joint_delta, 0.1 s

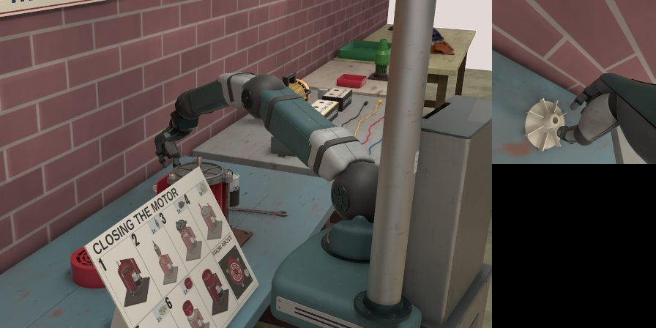R joints 24 66 47 30 -14, 778 -310 73, -3 -15 -99, 98 -22 0, 22, tips 15 21 124, 15 72 125, 6 44 75. Torso joints 569. Base. Camera -362 1032 720, 52 -79 -34, -83 -56 2

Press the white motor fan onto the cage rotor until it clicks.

R500499502499500499t500499500i501500500m500500500 B500500500
